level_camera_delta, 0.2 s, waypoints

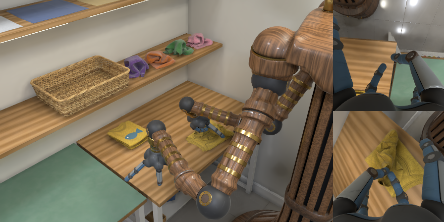R 199 1108 1494, 42 81 40, -59 58 -56, 0, tips 0 -9 179, 116 0 177, 0 9 180, -115 0 177. L -65 1077 1065, 0 100 0, 11 0 -99, 26, tips 0 23 179, 146 0 157, 0 -23 179, -146 0 158. Base. Camera 1196, -2 55 83, 100 3 0

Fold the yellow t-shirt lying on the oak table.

R509494508498500502500t500533475i501500500m500454459r500500500 L500500500500500500499t500501500i500500500m500500501r501500500 B500500500
